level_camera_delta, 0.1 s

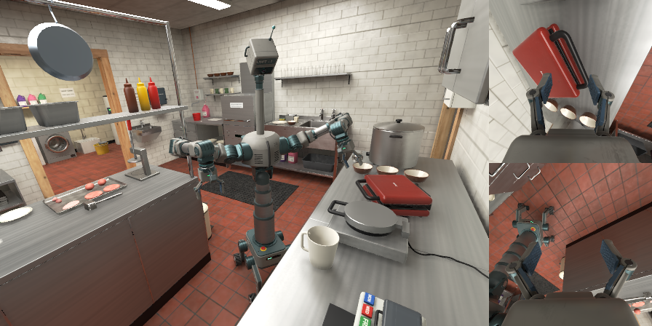R -182 471 865, 0 100 1, -90 1 -44, 96. L 564 467 1112, 39 90 -18, -68 42 60, 62. Base. Camera 716, -2 35 94, 100 7 0

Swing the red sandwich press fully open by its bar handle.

R467526487500518501500 L507518506496482500495 B500500500
